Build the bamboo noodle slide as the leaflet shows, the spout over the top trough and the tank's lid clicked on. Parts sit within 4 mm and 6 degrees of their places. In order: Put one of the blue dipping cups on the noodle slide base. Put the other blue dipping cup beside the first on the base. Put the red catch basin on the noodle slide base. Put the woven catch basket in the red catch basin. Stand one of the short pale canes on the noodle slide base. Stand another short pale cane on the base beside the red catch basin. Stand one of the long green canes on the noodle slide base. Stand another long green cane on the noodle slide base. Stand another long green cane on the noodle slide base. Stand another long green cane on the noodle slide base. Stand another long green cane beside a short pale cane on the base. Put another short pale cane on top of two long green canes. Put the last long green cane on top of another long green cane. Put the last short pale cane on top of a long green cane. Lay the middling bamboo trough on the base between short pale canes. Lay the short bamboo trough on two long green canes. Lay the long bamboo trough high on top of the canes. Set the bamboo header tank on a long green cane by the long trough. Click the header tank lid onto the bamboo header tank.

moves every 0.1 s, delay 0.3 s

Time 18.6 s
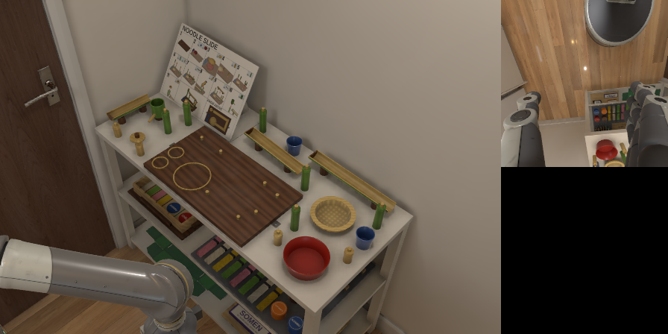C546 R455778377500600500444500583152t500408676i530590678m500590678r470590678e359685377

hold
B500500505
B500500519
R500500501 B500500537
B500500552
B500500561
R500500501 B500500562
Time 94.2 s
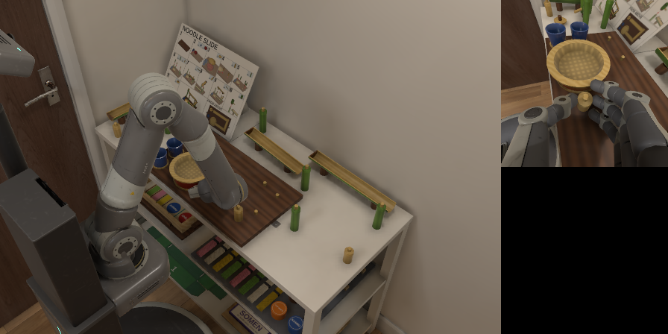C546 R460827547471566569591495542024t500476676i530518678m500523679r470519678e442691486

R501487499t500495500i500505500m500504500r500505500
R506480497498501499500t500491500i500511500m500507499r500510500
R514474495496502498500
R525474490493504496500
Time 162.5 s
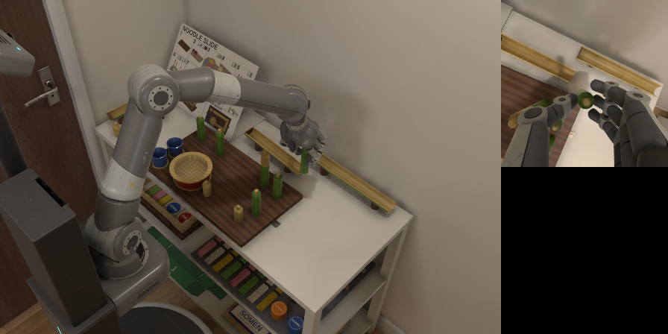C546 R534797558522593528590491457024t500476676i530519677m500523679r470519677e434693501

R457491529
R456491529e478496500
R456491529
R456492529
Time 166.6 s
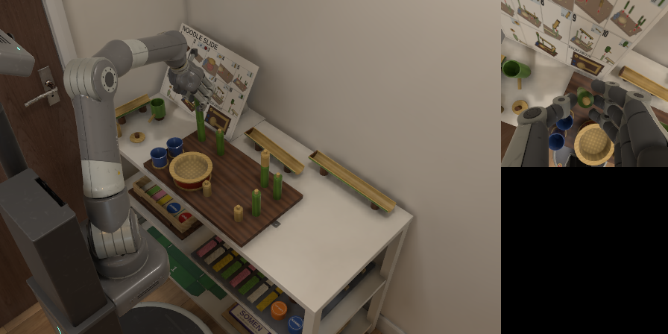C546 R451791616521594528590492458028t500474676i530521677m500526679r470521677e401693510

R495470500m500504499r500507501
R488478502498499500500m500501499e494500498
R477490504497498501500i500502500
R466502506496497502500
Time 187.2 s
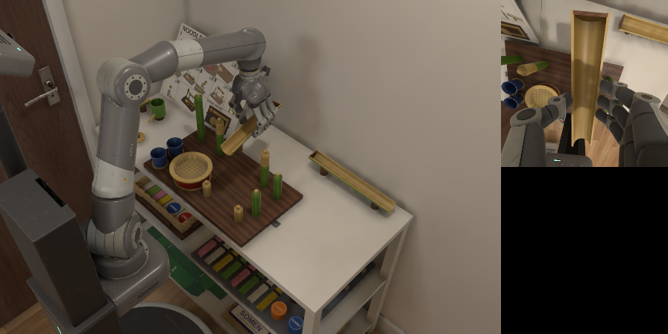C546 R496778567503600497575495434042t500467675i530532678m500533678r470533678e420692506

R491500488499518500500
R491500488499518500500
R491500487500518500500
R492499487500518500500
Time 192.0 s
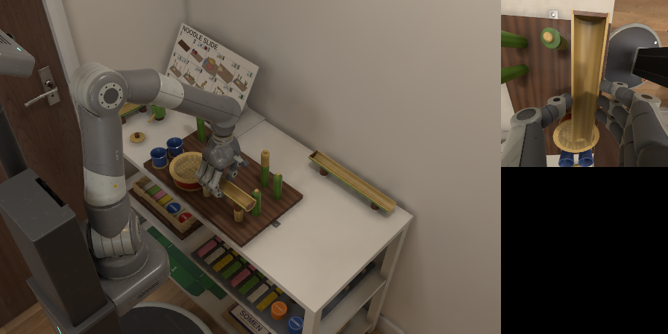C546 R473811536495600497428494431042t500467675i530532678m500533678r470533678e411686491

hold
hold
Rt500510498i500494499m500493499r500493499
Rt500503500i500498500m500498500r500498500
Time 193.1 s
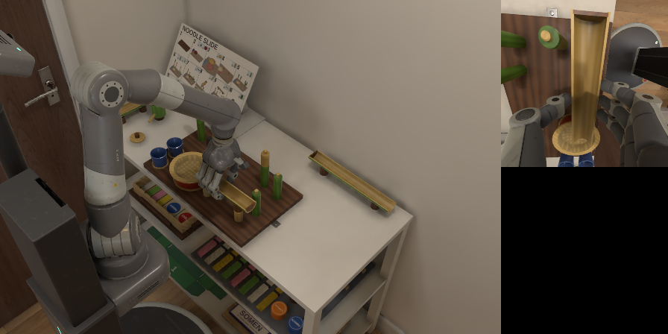C546 R473813536495600497428494431049t500464676i530536678m500536678r470536678e411686492

Rr500501500
R500499500
R500495500
R500490500
R500484499
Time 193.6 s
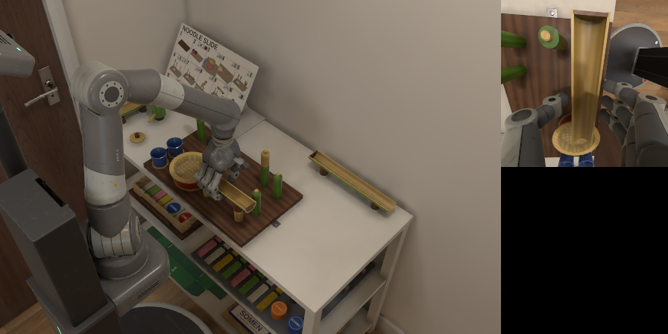C546 R473813536495600497428494431059t500458676i530540678m500540678r470540678e411686492

R501482499
R501488500
hold
hold
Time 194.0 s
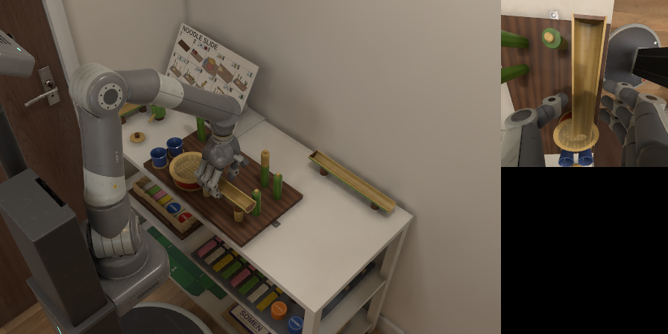C546 R473808536495600497428494431059t500458676i530540678m500540678r470540678e411685487

hold
R498491502500497500500t500504500i500496500m500496500r500496500
R496484505500494500500t500512500i500488500m500488500r500488500
R493485508499490501500i500488500m500488500r500488500
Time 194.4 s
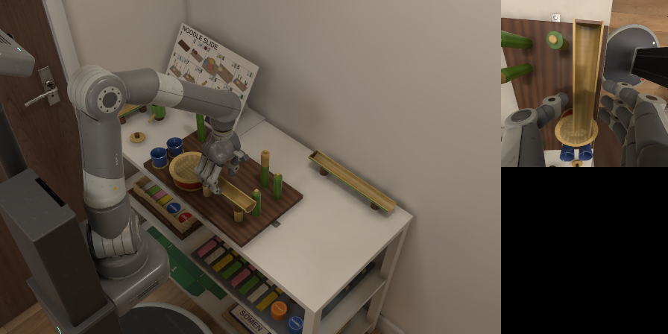C546 R473806536495600497428494431059t500458676i530540678m500540678r470540678e411684486

R491490512499487501500t500512500i500488500m500488500r500488500
R490496514499485501500t500511500i500489500m500489500r500489500
R489498514499483501500t500505499i500497499m500497499r500497499
R489500515499482500500t500502500i500497500m500497500r500498500
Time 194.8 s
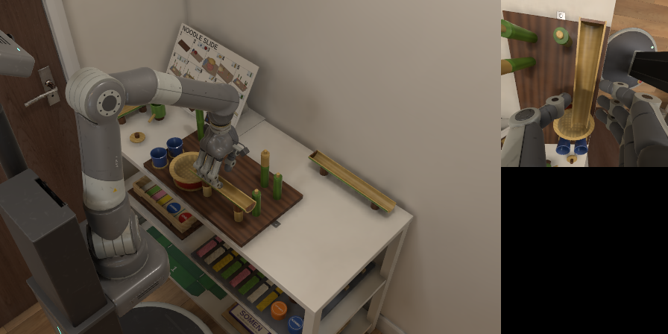C546 R471800539495600496436493423039t500467676i530530678m500530678r470530678e411684483

R488502516499482500500t500503499i500498499m500498499r500498499
R488502515499483501500t500511497i500494499m500493499r500494499
R488503515499483501500t500501500i500500501m500499500r500501500
R489503515499483500500t500506498i500497499m500497499r500497499
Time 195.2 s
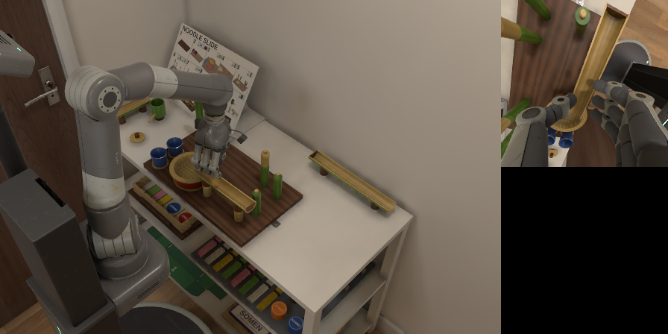C546 R466800545496600493458492409026t500474675i530523678m500523678r470524678e409685487

R489502515499483500500t500498502i500500501m500501501r500500501
R488502515499483500500t500502500i500498499m500498500r500498500
R488502514499483500500t500506498i500496499m500496499r500497499
R488502515499483500500t500498501i500501500m500501500r500500501
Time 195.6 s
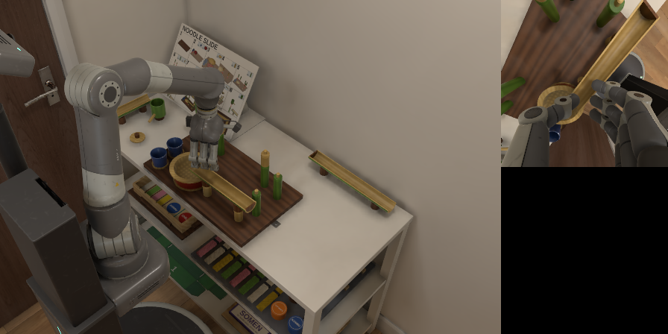C546 R461801552497599490484489402017t500480674i530520677m500520677r470521677e408686492

R488503515499482500500i500502501r500501501
R488503515499482500500m500503501
R488502515499483500500
R488502515499483499500
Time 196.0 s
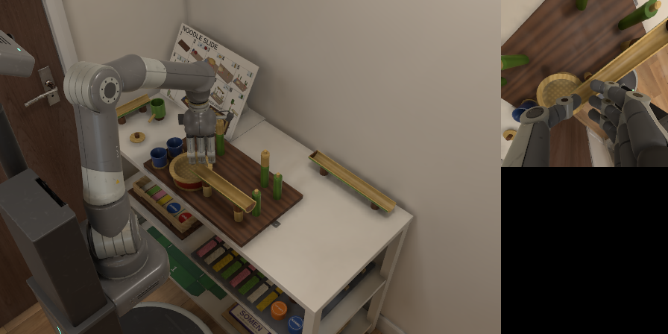C546 R457802558500599488507488401012t500482674i530518677m500518677r470519677e407687495

R488503514499483499500
R488502514499483500500
R489502515499483500500
R488503515499483499500
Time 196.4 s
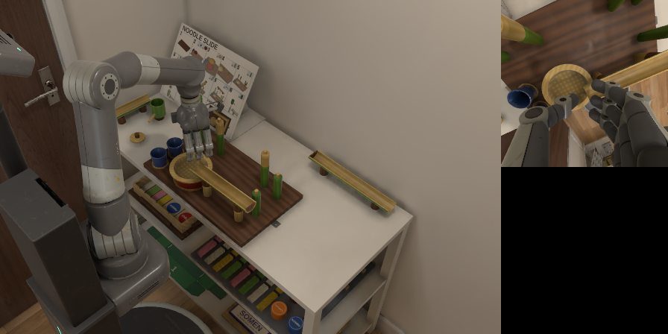C546 R451803566505599486536485408019t500478676i530520678m500520678r470520678e404689500

R488503515499483499500
R488502514499483499500
R489502514499483499500
R488502515500482499500
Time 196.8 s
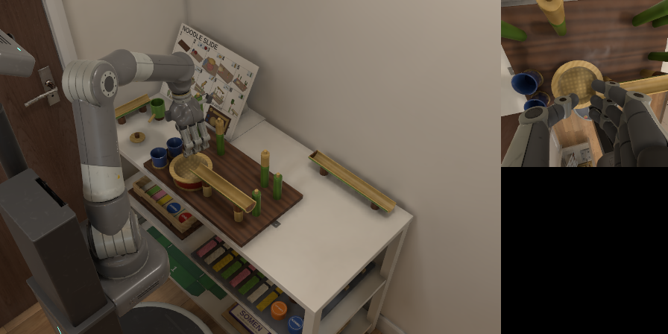C546 R447804571509599486556483419019t500478676i530520678m500520678r470520678e403690502

R488503515500482499500
R488503514499483499500
R488502514500483499500
R488502515500483499500
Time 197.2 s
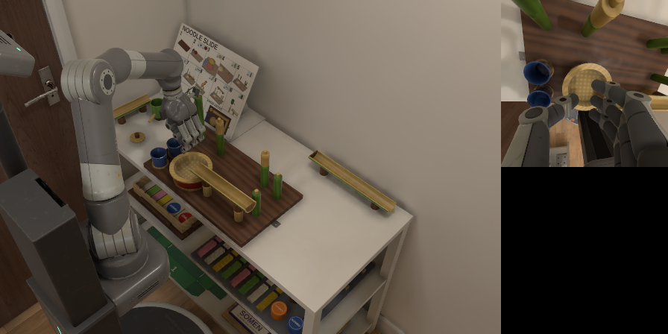C546 R442805578514598487575481437019t500478676i530520678m500520678r470520678e401691505

R488502514500483499500
R488503514500483499500
R489502514500483499500
R488502514500482499500
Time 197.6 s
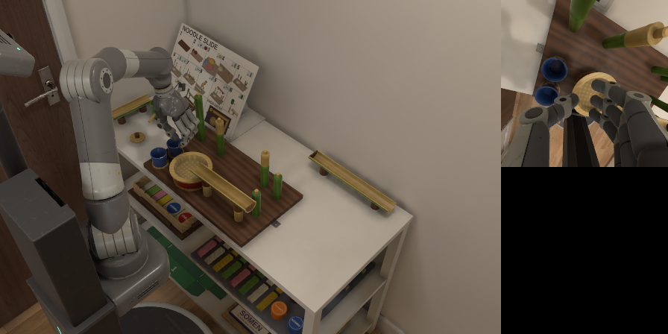C546 R437806585519598491589479459019t500478676i530520678m500521678r470520678e400692507

R489502514500482498500
R488503514500483498500
R488502514501483499500
R489502514501483499500
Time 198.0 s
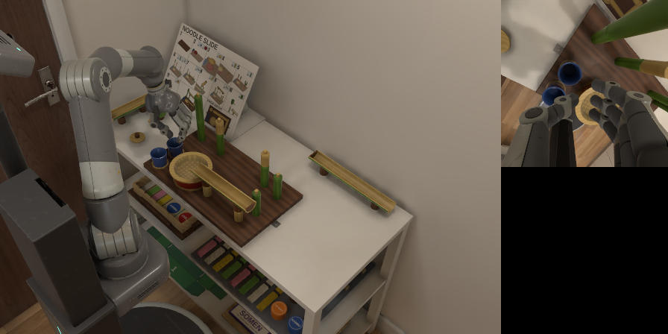C546 R431808592523597496597477488020t500478676i530520678m500521678r470520678e398694509

R489502514500483499500
R488503514500483499500
R489503514501483499500
R489502514501482499500
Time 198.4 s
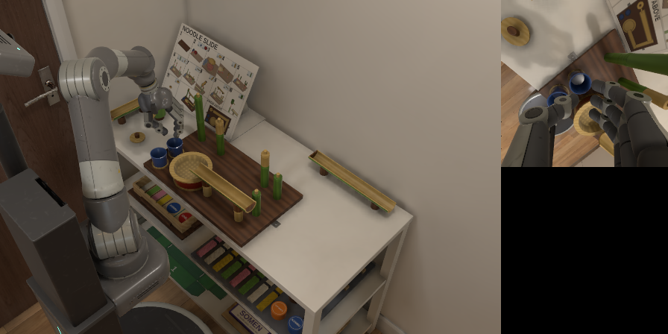C546 R426809598525597503596475513020t500478676i530520678m500521678r470520678e397695511

R489502514501482499500
R488502514501483499500
R489502514501483499500
R489502514501483499500
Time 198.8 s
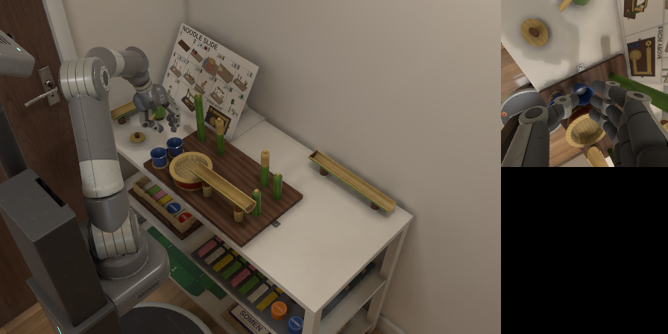C546 R421810605525596510588473538020t500478676i530520678m500521678r470520678e397695512

R489503514501483499500e498501503
R488503514502483499500e499501503
R489502514502482499500e502502503
R490502514501482500500
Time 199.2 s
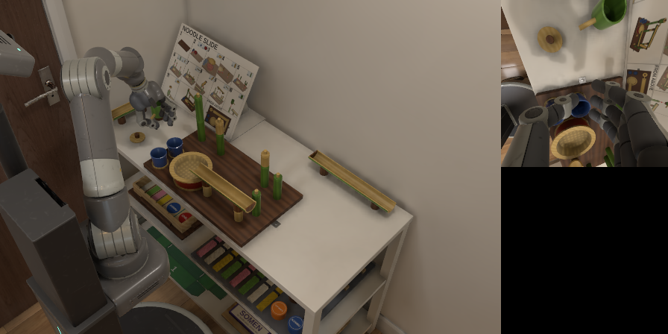C546 R417811611524596516577471557020t500478676i530520678m500521678r470520678e397696514

R489502514501483500500
R489502514502483499500
R489502514502482499500
R490502514501483500500
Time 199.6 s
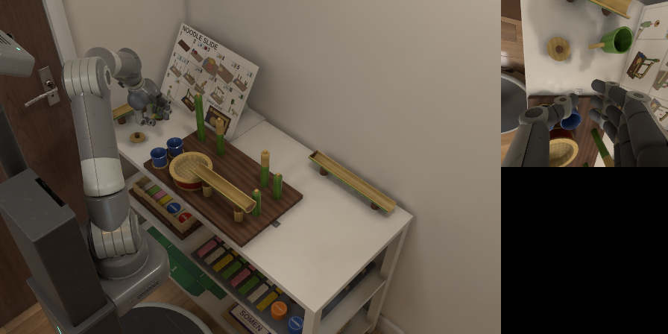C546 R411812618519595524556469577020t500478676i530520678m500521678r470520678e398697516

R490503514501483500500
R489503514502483500500
R489502514502483500500
R489502514502482500500
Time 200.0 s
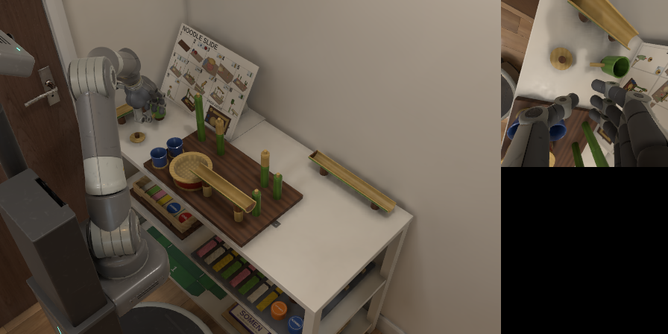C546 R407813624514595530536467587020t500478676i530520678m500521678r470520678e400699518

R490502514501484501500
R494501508501490501500
hold
hold
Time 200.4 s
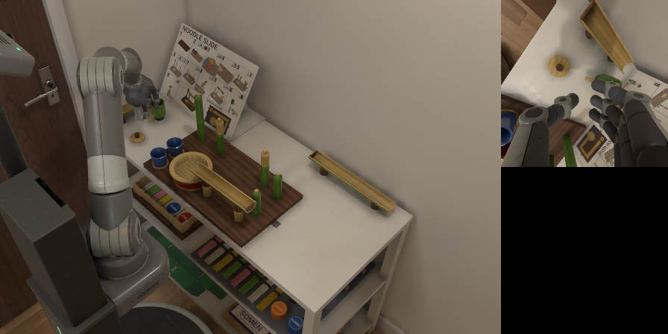C546 R402814631504594535509465593020t500478676i530520678m500521678r470520678e406701522

R501499500
R500500501500499500500
R496501506500493500500
R491502512501486500500
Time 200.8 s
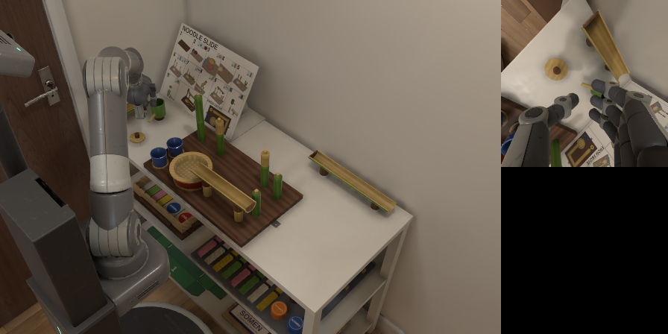C546 R401814633502593535504464593020t500478676i530520678m500521678r470520678e407701522

R490503515502483500500
R490502515502483500500
R489502515501483501500
R489503515501482501500
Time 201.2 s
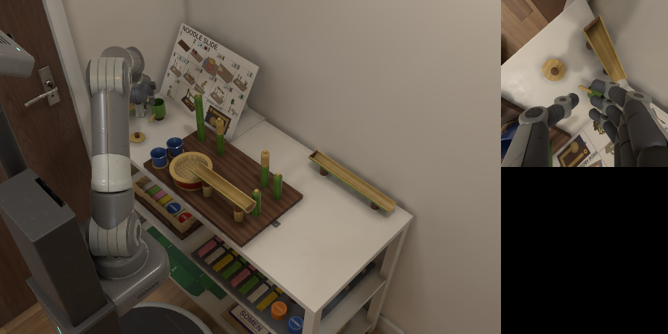C546 R398815637497593536490464593020t500478676i530520678m500521678r470520678e410704526

R490503515501482501500
R490502515502483501500
R490503515502483501500
R490505514501483501500
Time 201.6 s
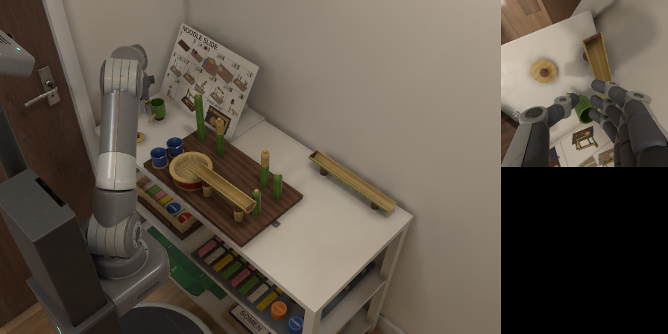C546 R393816643487593535466462586020t500478676i530520678m500521678r470520678e417710531

R490507513501485501500
R492508512501487501500
R494509508501490501500
R497510505501494501500
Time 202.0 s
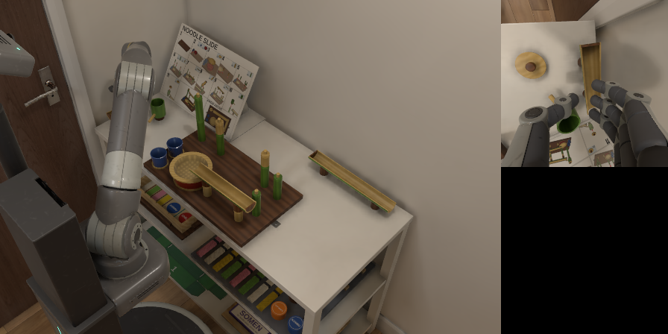C546 R389818649478592533448461576020t500478676i530520678m500521678r470520678e421716536

R499507502
hold
R500499500500500500500
R500499500
